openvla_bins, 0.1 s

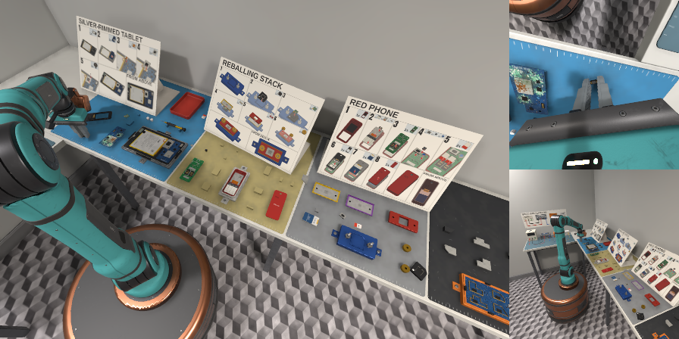R -691 -142 985, -6 57 82, -100 -1 -6, 13. Camera 780, 6 -57 -82

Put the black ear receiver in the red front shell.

128 127 126 128 128 128 24
